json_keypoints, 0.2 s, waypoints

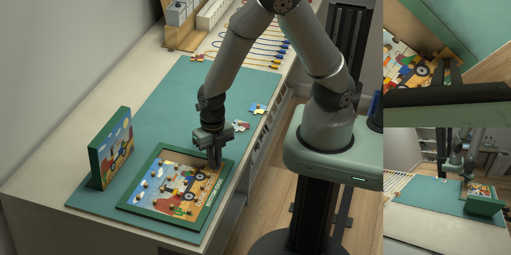R 186 -288 41, 7 8 -99, -74 67 0, 11. Camera 1342 67 1115, -74 -27 -62, -34 94 -1
{"arm": {"points": [178.0, -296.5, 160.7, 197.2, -297.8, 41.3, 174.6, -277.2, 41.4]}}

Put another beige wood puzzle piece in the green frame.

{"arm": {"points": [177.9, -296.4, 158.7, 193.3, -294.2, 39.2, 178.5, -280.7, 39.3]}}
